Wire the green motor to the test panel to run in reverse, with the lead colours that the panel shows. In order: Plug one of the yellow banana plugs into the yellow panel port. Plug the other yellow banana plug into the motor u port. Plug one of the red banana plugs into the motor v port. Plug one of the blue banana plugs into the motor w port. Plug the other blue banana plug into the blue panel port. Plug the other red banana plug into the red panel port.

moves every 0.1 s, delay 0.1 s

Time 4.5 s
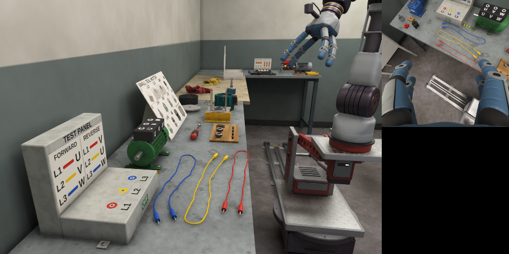C518 R586516461449581471463510592126t518426647i518574647m482574647r482426647e690460539

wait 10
B503500500
B509500500
B518500500
B528500500
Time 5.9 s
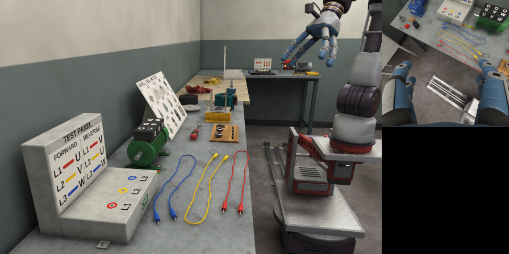C518 R586516458449581471463510592126t518426647i518574647m482574647r482426647e690460537

B537501500
B545501500
B552500501
B558500501
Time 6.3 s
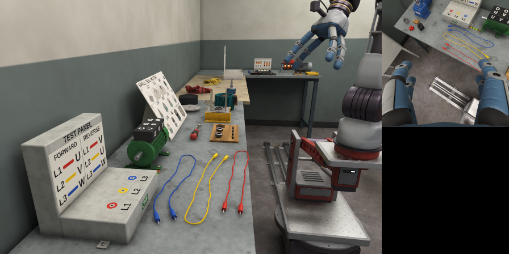C518 R583516442449581471463510592126t518426647i518574647m482574647r482426647e688460523

B562500500
B566501500
B569501500
B570500501
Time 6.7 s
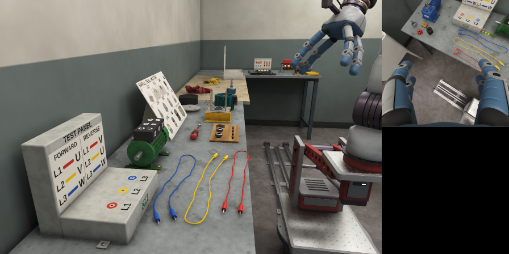C518 R579516414449581470462510592126t518426647i518574647m482574647r482426647e683460497

B570500500
B569501501
B566501500
B562500500
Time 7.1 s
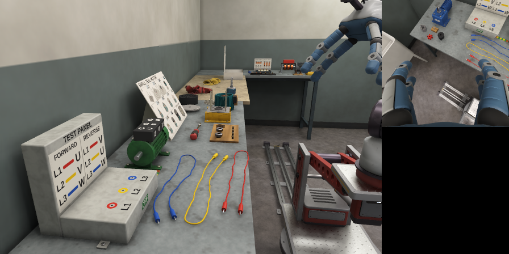C518 R575516385450581470462510592126t518426647i518574647m482574647r482426647e679460467

B557500500
B551500501
B544500501
B536500500
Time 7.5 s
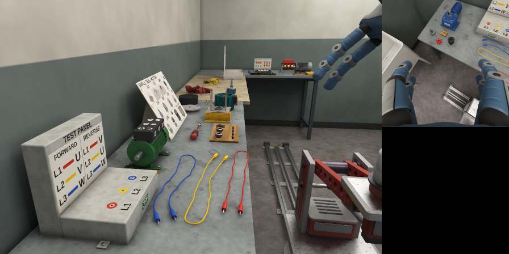C518 R570516361450581470462510592126t518426647i518574647m482574647r482426647e674460442

B528500500
B519500500
B510500500
hold
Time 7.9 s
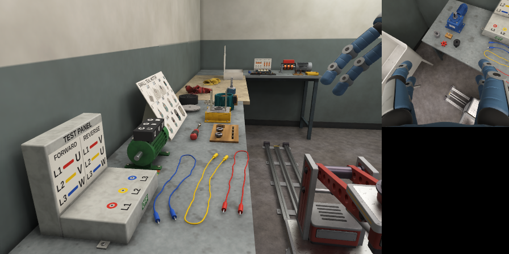C518 R569516350450581470462510592126t518426647i518574647m482574647r482426647e672460429

hold
hold
hold
R498500501
R490502503502499501500t500504500i500496500m500496500r500504500
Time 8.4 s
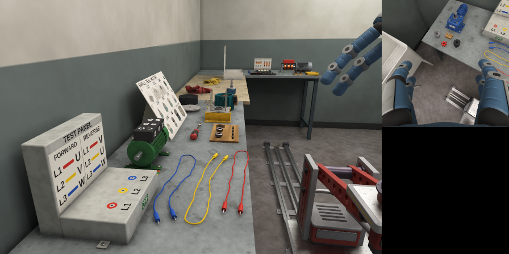C518 R569516350450581470462510592126t518426647i518574647m482574647r482426647e672460429

R478505507504498503500t500507500i500493500m500493500r500507500
R462509514505497506500t500510500i500490500m500490500r500510500
R450512521506496510500t500510500i500490500m500490500r500510500
R445515528506496513500t500509500i500490500m500490500r500510500
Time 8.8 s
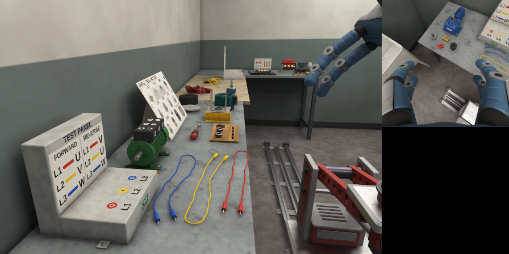C518 R559518354447580473459504591117t518433647i518566647m482566647r482434647e669459424

R446516532507496515500t500507500i500490500m500490500r500510500
R449517536508497515500t500505500i500489500m500489500r500511500
R452518539509497514500t500505500i500489500m500489500r500511500
R455519544510498512500t500506499i500489498m500489498r500511498
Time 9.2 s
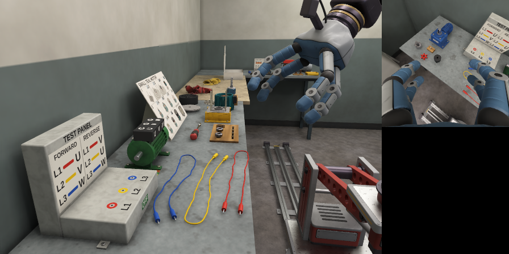C518 R536524367434571477455486588094t518444647i518554647m482554647r482446647e662457416

R457521547511499510500t500507500i500489494m500489494r500511494
R461522549513499507500t500508499i500489489m500489489r500511489
R465523551514500505500t500509497i500490486m500490486r500510486
R469524554514500502500t500509493i500490489m500490489r500510489
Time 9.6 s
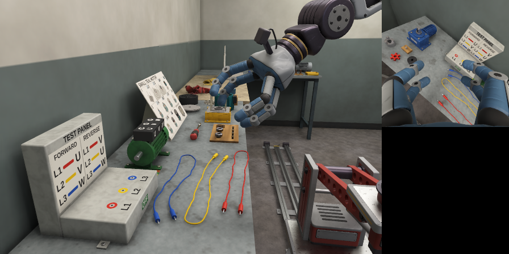C518 R518533387425565486455466583071t518452647i518539641m482539641r482461641e651457412

R473525556515500498500t500509490i500491494m500491494r500509494
R477525557514500495500t500509488i500496498m500496498r500504498
R481526558514499492500t500509491i500496500m500496500r500504500
R486527559513499489500t500509495i500498500m500498500r500502500
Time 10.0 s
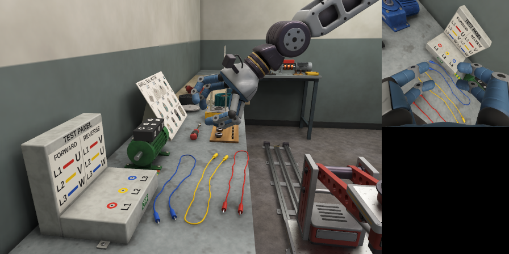C518 R507544410427568499454451574047t518465636i518528631m482528631r482472631e636458412

R490528558512499487500t500504502i500496499m500496499r500504499
R495528558510498485500t500504502i500486494m500486494r500514494
R498529557508497482500t500496500i500501500m500501500r500499500
R503529556506497481500t500499497i500503501m500503501r500497501
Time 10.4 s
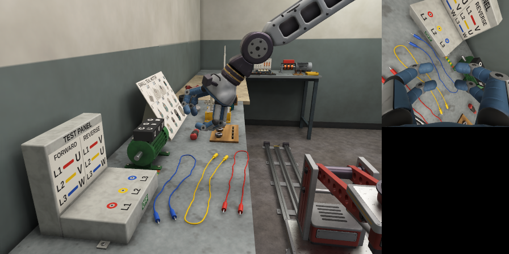C518 R503556436441580510442449564034t518472634i518523629m482523629r482477629e622462417

R507529555504497480500t500502497
R511530553502496480500i500503501m500503501r500497501
R513532552500495480500
R517534550498495480500t500501500
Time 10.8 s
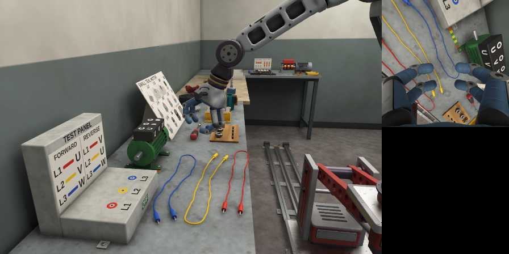C518 R507569460466593512426465557036t518473630i518525630m482525630r482475630e608468427

R520536548496495481500
R522538544495495482500
R523540541494495484500
R520539533494496488500
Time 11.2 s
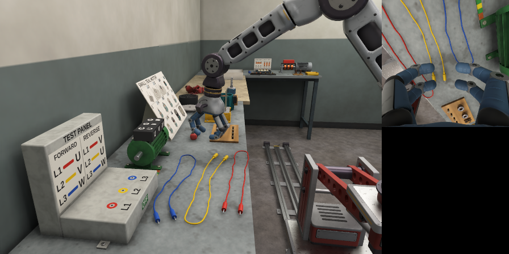C518 R516584480493600504415492552036t518474630i518526630m482526630r482474630e595478440

R516535524495497491500
R510526513497498494500
R504518505
R501508501500500499500
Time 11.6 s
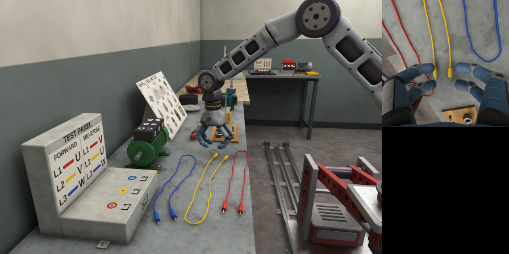C518 R524599490507600496413508548036t518474630i518526630m482526630r482474630e588488451

hold
hold
R499500499
hold
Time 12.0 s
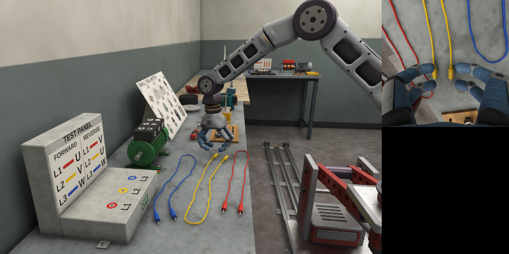C518 R524601491508600496413509548036t518474630i518526630m482526630r482474630e587489452

R500500500
hold
hold
R497506500t500502500i500499500m500499500r500501500
R495512501500501500500t500505500i500495500m500495500r500505500
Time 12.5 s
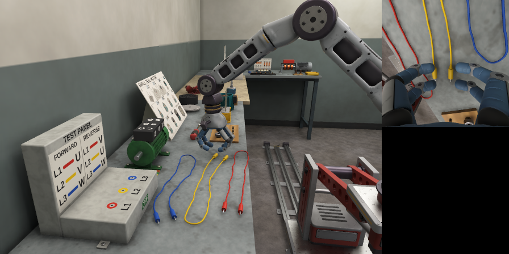C518 R523602491508600496413509548035t518474630i518526630m482526630r482474630e587490452

R494517501
R494517501t500504500i500495500m500495500r500505500
R496517500i500495500m500495500r500505500
R498513500t500502500i500495500m500495500r500505500
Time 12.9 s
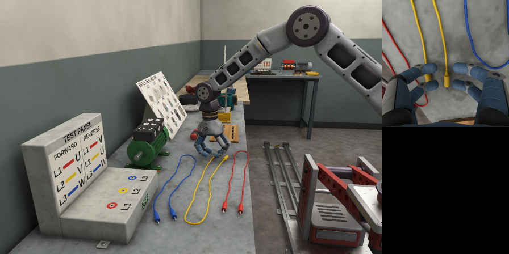C518 R521608491508600496413509549025t518479630i518521630m482521630r482479630e584494453

R499510500t500502500i500495500m500495500r500505500
R499506500t500503500i500495500m500495500r500505500
R500503501t500504500i500495500m500495500r500505500
R500502500t500504500i500495500m500495500r500505500
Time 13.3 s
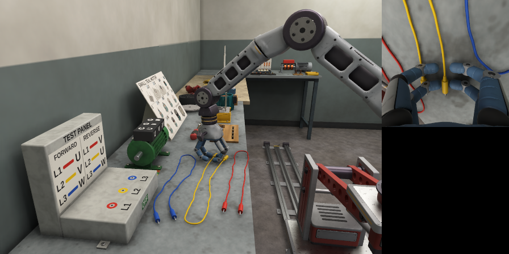C518 R521612491508600496413509548015t518483631i518514630m482514630r482486630e582496454

R500501500t500504500i500495500m500495500r500505500
Rt500504500i500495500m500501500r500499500
Rt500504500i500495500m500501500r500499500
Rt500504500i500495500
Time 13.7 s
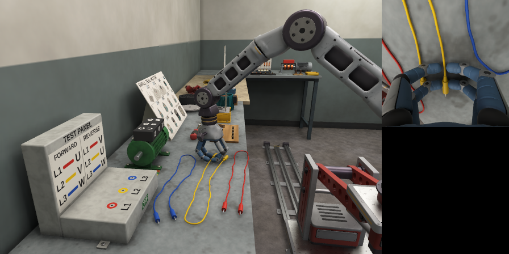C518 R521612491508600496413509549006t518487631i518509630m482513631r482487631e582496454

Rt500504500i500496500
Rt500504500i500495500
Rt500505500i500495500
R500498500t500505499i500494499
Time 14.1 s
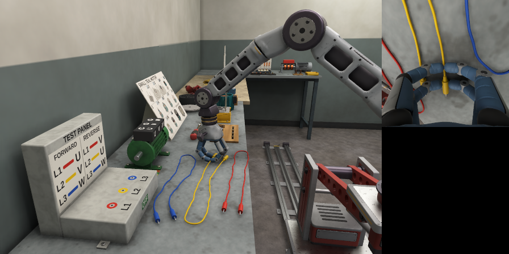C518 R521612491508600496413509549000t518491632i518506631m482513630r482486631e582496454

R500494499500500501500t500504497i500493496m500494498r500506498
R498486497501500503500t500512491i500482487m500483490r500517490
R494479492502500505500t500517485i500475478m500476483r500524483
R485474481505501509500i500475479r500524483
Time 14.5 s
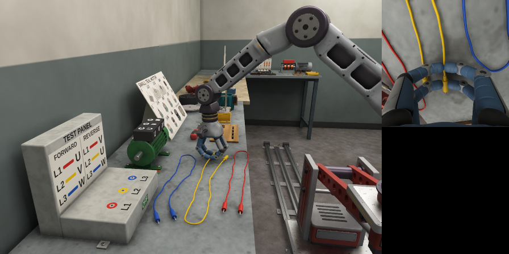C518 R520608490505600497413506549000t518491632i518505632m482511630r482488630e583494453

R476472470507503515500t500517486i500475479m500477483
R473476465507508521500i500474478m500476482r500525482
R472482466505512524500t500518486i500473478m500475482r500526481
R472486467503514526500i500473477
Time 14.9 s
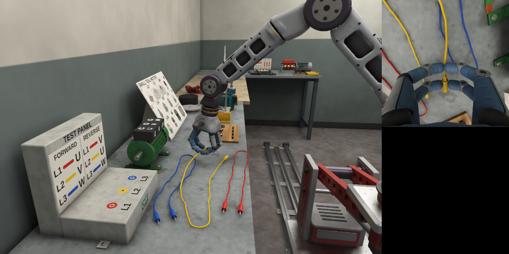C518 R509598478481598507419480555000t518492631i518505631m482511630r482488630e590483443

R472488466501516526500t500519485i500472476m500474481r500527480
R471487464497517526500i500472475m500474480r500528479
R469486462494516525500
R469486463491516523500
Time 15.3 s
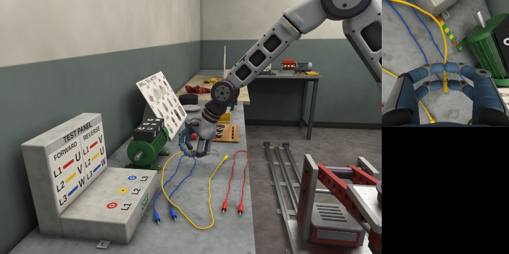C518 R495592464449584516447455572000t518492631i518505631m482511630r482488630e594477433

R470487463489515521500
R469486462487514521500
R467485458485514522500
R468485458484513524500
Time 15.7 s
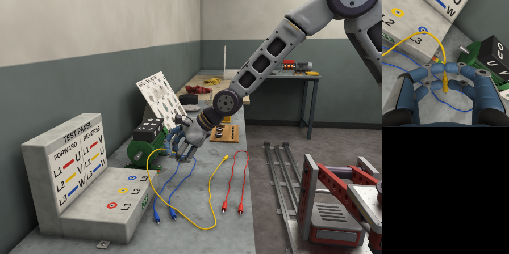C518 R481585448428567517480456588000t518492631i518505631m482511630r482488631e592477425

R470486461484511526500
R473487464484509527500
R475489466485508528500
R476491467487506528500
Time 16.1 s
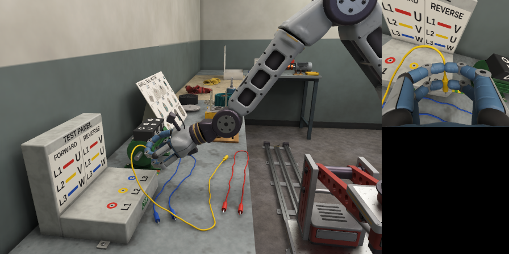C518 R468578432410539517508476597000t518492631i518505631m482511630r482488631e586481417

R475493466488503528500
R474497467491501525500
R473505470494500519500
R477510479496499511500
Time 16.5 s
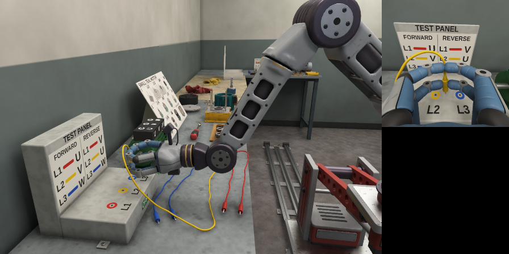C518 R457575418402506518518497598000t519492631i518505631m482511630r482488631e574492409

R485512490498499505500
R493508497
hold
hold
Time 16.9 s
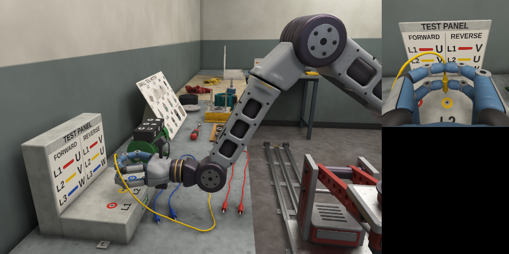C518 R451579413401500517517500599000t519492631i518505631m482511630r482488631e566502406

hold
hold
hold
hold
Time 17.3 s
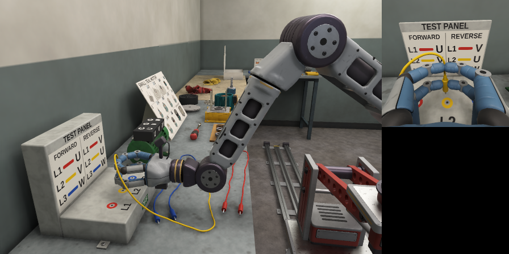C518 R451579413401500517517500599000t519492631i518505631m482511630r482488631e566502406

hold
R501503501500500497500
R503507501500500494500
R503508501499500494500
R502508501499500496500
R501507501
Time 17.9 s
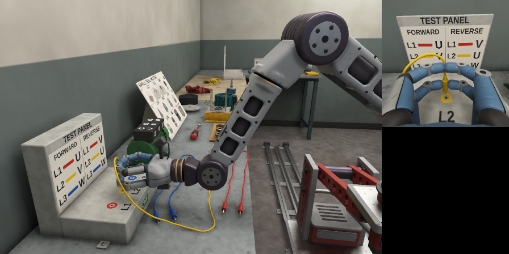C518 R452581413402506517517500599000t519492631i518505631m482511630r482488631e567501406

R500507501
R500507500
R500508500
R500509500
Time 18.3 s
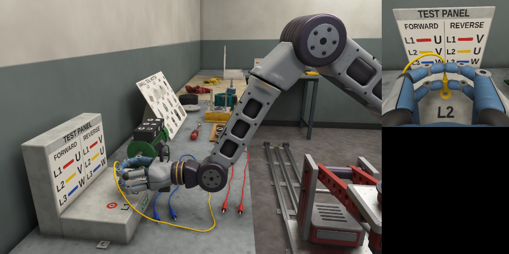C518 R452584414402507517517500599000t519492631i518505631m482511630r482488631e566502406

R500511500
R500511500
R500513500
R501510500i500471475
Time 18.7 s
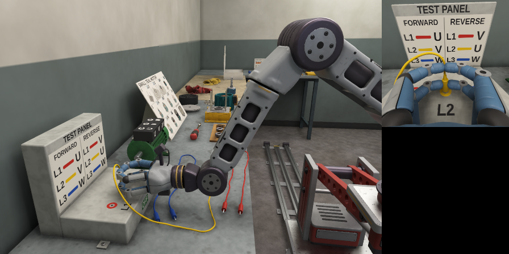C518 R452587414402507517517500599000t519492631i518505631m482511630r482488631e565504406

hold
hold
R500504500t500517486i500474478m500476482r500525481
R500500500t500506493i500488489m500487491r500514491
R500499500t500494498i500506497m500502498r500499498
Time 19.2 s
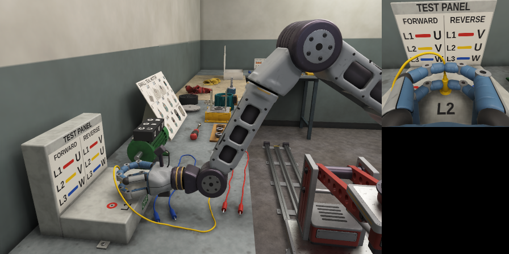C518 R452587414402507517517500599000t519492631i518505631m482511630r482488631e565504406

Rt500490500i500513499m500507500r500494500
Rt500489501i500515501m500509501r500493500
Ri500511502r500493501
Rt500498501i500504501m500503501r500497501
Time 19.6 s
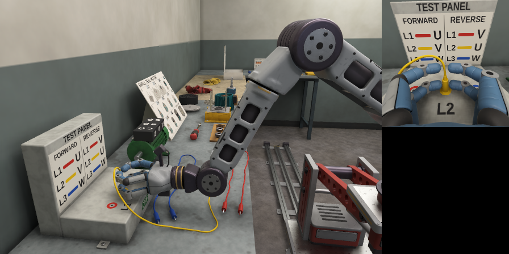C518 R452587414402508517517500599016t519483630i518515630m482516630r482484630e565504406

Rt500501500r500500501
R504499500500500499500t500498500i500502500m500502500r500497500
R510497500500500498500t500496500i500504500m500504500r500496500
R523493503501500496500
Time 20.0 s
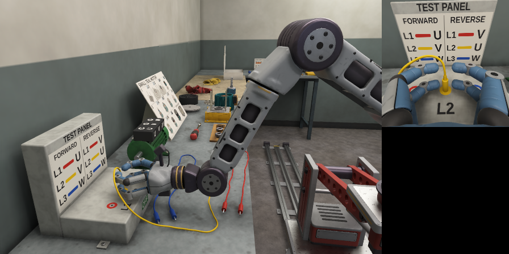C518 R453587414402508517517500599024t519480631i518520631m482520631r482480631e566502406

R535492509503500492500i500502500
R541493520506499484500
R540497529509498477500
R536499534512496474500
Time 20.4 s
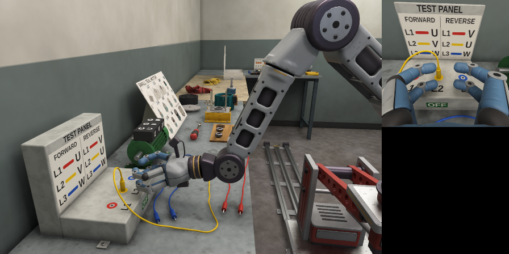C518 R466585418404520517516493598030t519477631i518523631m482523631r482477631e574492409

R531502535514493473500
R529503537516491473500
R531504538517489474500
R533505541517487475500
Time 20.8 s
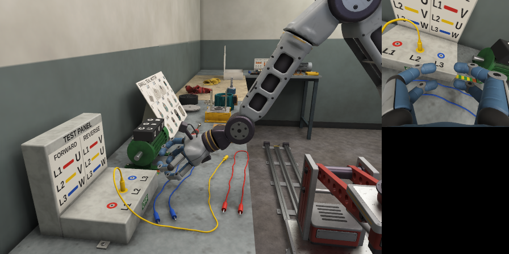C518 R481586433416552516500470595030t519477631i518523631m482523631r482477631e589478417

R536505543517485477500
R537506544517484478500
R538506545516483478500
R537506544512483477500
